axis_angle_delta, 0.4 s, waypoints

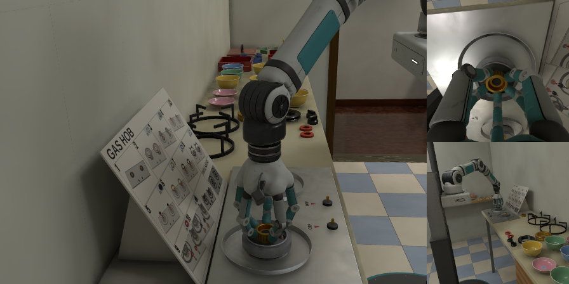R 521 512 56, 0 0 -100, 52 -85 0, 36, tips 0 -28 147, 25 0 145, 9 22 145, -15 20 146, -27 -6 147. Base. Camera 505 1265 521, 13 -93 -35, -99 -13 -4

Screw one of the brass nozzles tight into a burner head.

position: -0.2 0.2 0.0; rotation: -0.08 0.07 -0.99 0.8; gripper: 3.9; thumb: 0.0 -0.2 0.0; index: 0.2 0.0 0.0; middle: 0.1 0.2 0.0; ring: -0.2 0.1 -0.1; little: -0.1 -0.2 0.0
base: 0.0 0.0 0.0
